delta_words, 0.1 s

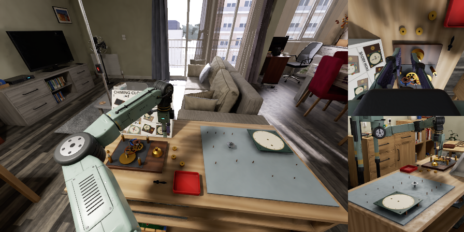R -45 461 529, 0 100 1, -10 1 -99, 24. Base. Camera 606, 0 56 83, 100 0 0

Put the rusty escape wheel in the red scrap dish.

R left 66 up 2 away 8 tipaway 0 B500500500
